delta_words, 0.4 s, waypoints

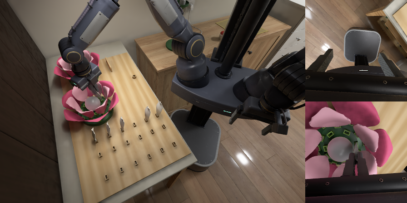R -256 538 459, 6 100 7, 55 -9 83, 5. L 345 480 251, 0 100 0, -92 0 38, 100. Base. Camera 684, 1 80 59, 100 -2 0

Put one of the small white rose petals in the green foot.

R down 2 open 17 L right 0 B500500500
